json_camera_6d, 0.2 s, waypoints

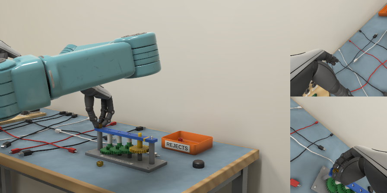R -139 79 1166, 0 98 19, 72 -13 68, 7, tips 13 36 124, 24 59 124, 6 59 125. L -448 -55 1297, 0 98 17, -62 14 -77, 96, tips 15 12 123, 21 -106 124, 4 -106 125. Base. Camera 375, -1 -98 -17
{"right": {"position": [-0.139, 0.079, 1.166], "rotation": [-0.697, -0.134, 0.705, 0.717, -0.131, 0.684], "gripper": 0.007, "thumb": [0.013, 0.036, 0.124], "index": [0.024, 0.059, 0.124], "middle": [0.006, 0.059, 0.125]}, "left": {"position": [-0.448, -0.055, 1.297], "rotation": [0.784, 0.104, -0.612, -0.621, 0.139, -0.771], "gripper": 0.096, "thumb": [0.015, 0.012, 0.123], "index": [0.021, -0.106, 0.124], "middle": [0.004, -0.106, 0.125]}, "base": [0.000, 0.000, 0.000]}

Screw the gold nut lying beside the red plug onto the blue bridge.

{"right": {"position": [-0.138, 0.078, 1.167], "rotation": [-0.417, -0.161, 0.894, 0.909, -0.079, 0.410], "gripper": 0.000, "thumb": [0.019, 0.059, 0.114], "index": [0.022, 0.049, 0.121], "middle": [0.006, 0.047, 0.120]}, "left": {"position": [-0.447, -0.054, 1.298], "rotation": [0.784, 0.103, -0.613, -0.621, 0.139, -0.771], "gripper": 0.096, "thumb": [0.015, 0.012, 0.123], "index": [0.021, -0.106, 0.124], "middle": [0.004, -0.106, 0.125]}, "base": [0.001, 0.000, 0.000]}
